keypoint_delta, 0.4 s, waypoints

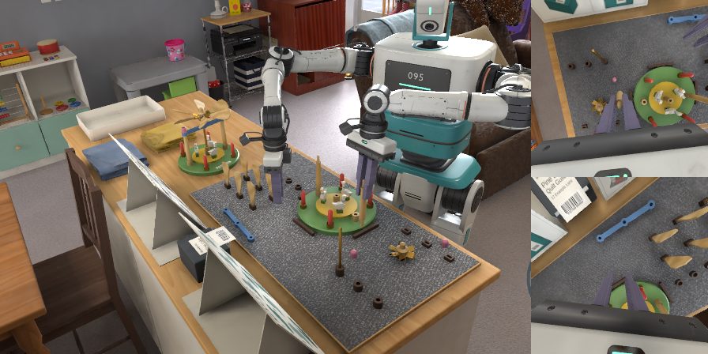R -18 761 1136, 0 100 0, 17 0 99, 26. L 213 689 1020, -10 99 -8, -56 1 83, 14. Base. Camera 889, -4 52 85, 100 7 0

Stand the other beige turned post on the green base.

R435520519485501504513501494 L499515587510499490494500513 B500500500
